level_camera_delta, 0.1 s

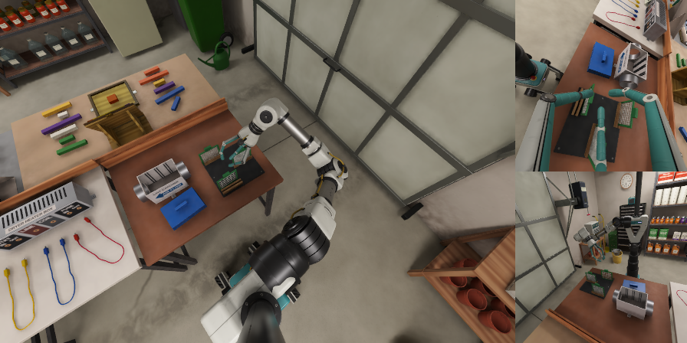R -132 833 464, -59 78 -23, -42 -5 91, 35, tips 0 -24 200, 21 12 200, -21 12 200. Camera 1888, 0 90 44, 100 0 0

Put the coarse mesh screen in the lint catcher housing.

R479543494499480493501t500500500i500500500m500500500
